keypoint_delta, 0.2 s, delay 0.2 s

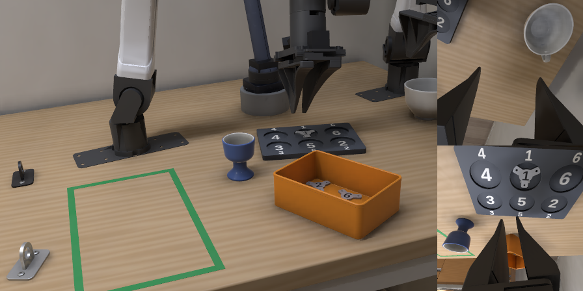R 114 308 859, -4 94 -34, 96 12 23, 17. L 330 224 876, 1 100 8, 92 -4 40, 75. Camera 1178, -3 40 92, 100 7 0

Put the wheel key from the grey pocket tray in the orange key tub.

R505523508497494490498494484 L500500500
